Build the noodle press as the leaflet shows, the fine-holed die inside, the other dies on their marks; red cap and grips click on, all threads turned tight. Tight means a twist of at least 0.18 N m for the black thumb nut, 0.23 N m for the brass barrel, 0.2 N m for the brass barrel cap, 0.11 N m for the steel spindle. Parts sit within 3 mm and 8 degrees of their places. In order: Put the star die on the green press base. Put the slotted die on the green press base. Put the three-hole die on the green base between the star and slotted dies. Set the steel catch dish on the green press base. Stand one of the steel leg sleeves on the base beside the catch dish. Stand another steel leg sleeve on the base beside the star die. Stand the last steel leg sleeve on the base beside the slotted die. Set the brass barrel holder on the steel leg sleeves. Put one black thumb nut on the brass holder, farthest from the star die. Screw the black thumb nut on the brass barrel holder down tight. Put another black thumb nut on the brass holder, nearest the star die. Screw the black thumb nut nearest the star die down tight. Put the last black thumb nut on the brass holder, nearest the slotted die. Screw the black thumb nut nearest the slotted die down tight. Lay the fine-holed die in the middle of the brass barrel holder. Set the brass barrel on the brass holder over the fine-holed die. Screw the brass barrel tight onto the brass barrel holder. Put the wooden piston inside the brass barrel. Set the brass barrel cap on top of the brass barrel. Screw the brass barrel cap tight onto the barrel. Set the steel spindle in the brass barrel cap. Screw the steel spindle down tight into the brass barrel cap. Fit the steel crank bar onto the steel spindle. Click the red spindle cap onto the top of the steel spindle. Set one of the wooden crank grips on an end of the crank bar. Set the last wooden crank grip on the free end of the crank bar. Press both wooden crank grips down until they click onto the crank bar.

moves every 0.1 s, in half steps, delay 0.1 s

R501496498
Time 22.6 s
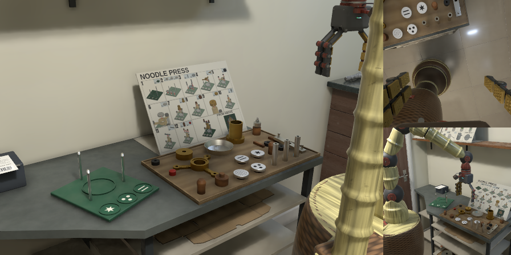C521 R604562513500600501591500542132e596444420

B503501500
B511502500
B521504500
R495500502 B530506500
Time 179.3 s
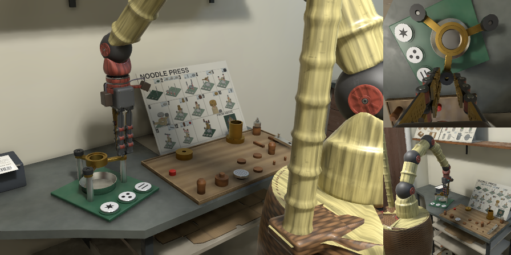C521 R450615504499600500442499581025e517477457

hold
R503500499500546500500
R503498499500592500500
R503498499500616500500
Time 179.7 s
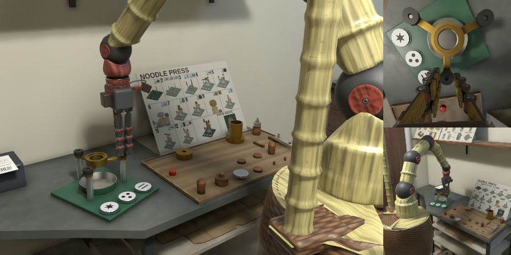C521 R450615504500600500459500591025e516478457

R503498499500620500500
R503498499500620500500
R503498499500620500500
R503498499500620500500
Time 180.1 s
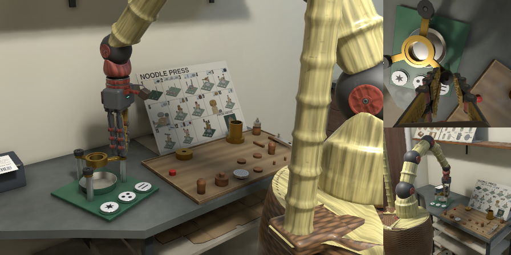C521 R450615504499600500540500592025e516478457

R503498499500620500500
R503498499500620500500
R503498499500612500500
R503498499500572500500
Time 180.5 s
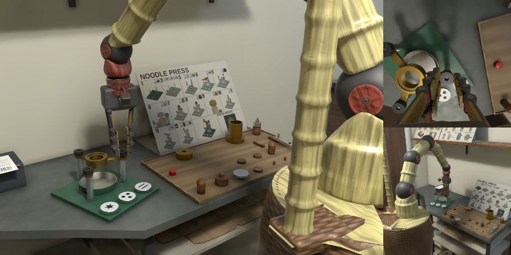C521 R450615503499600500595501531025e516478457

R502498501501530498500
hold
hold
R502498501502500501510
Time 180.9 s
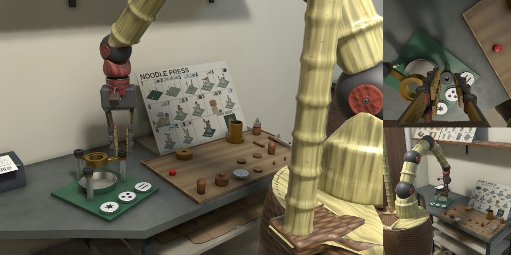C521 R450615503500600500600500510025e516478457

R502498501502500501508
hold
hold
hold
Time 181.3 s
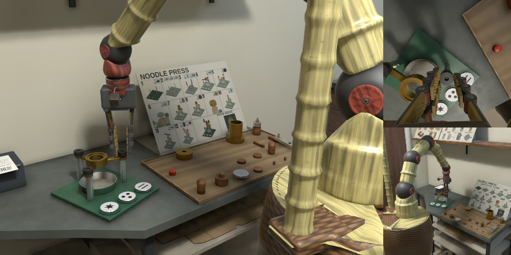C521 R450615503500600500600500510026e516478457

hold
R503494492
R506502470
R510508453
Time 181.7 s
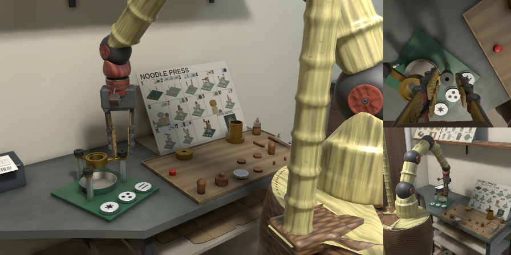C521 R450615503500600501600500510033e516478457

R512508464
R512500496
R507498528
R501498547
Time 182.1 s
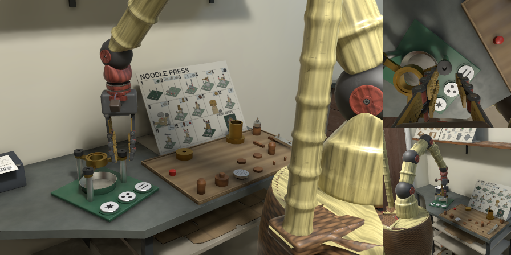C521 R451617498500600501600500510034e517477454

R499498557
R500496555
R491496531500500500500
R485496499
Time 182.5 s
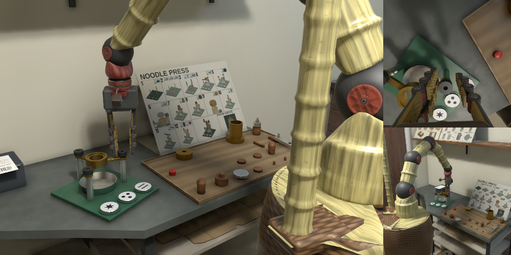C521 R450617509500600500600500510034e516480460

R491496459
R502496433
R513496437
R515496457
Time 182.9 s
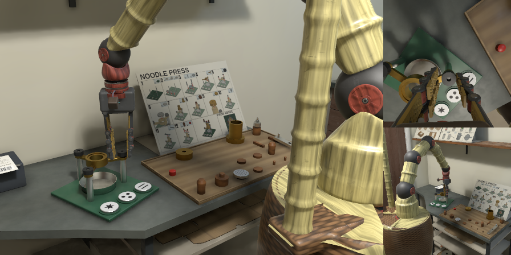C521 R449617501500600501600500510033e515479457

R517498487
R514498507
R509496529
R502496543
